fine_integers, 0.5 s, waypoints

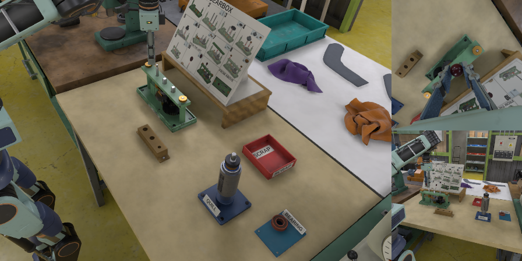R 600 0 208, -1 0 -100, 57 82 0, 29. Base. Camera 65 -837 826, 48 52 -71, 76 -64 5
60014,42,20758,-9276,-29953,-33,2869,0,0,0

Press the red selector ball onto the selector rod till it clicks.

61763,-219,20120,-9379,-30003,13,2168,-5,-4,-1
